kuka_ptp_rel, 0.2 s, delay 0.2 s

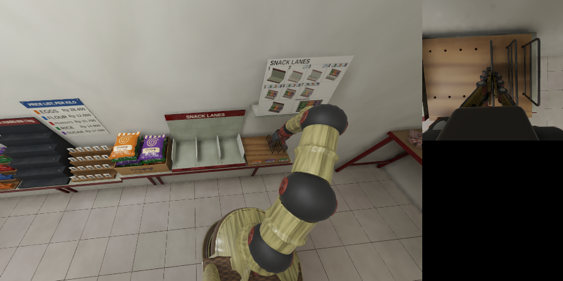R joints 33 30 36 77 19 26 -48, 628 -337 915, 26 0 -96, -1 -100 0, 3. Torso joints 306. Base. Head -6 53. Camera 53 179 1790, 60 -6 -80, -10 -100 0

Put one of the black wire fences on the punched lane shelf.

PTP_REL {A1 0.65, A2 -4.15, A3 -0.08, A4 2.69, A5 -0.15, A6 2.11, A7 -2.40}
GRIP(0.0)
